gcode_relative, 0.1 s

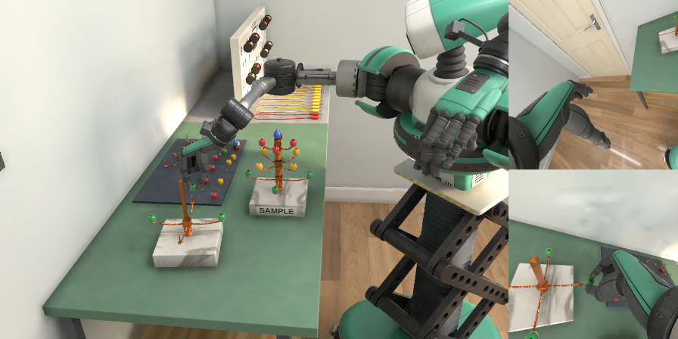R 627 -289 949, 22 12 -97, 51 -86 1, 4, tips 15 34 124, 15 61 125, 7 45 63, -10 42 56, -22 42 51. L 401 269 1187, 0 0 -100, -100 0 0, 96, tips 15 12 123, 21 -106 124, 4 -106 125, -13 -107 122, -28 -104 102. Base. Camera 996 698 1537, -43 -77 -47, -86 51 -6

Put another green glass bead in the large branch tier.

T1 G91 G1 X5.7 Y4.2 Z-0.6 A0.0 B0.0 C0.0 S0.0
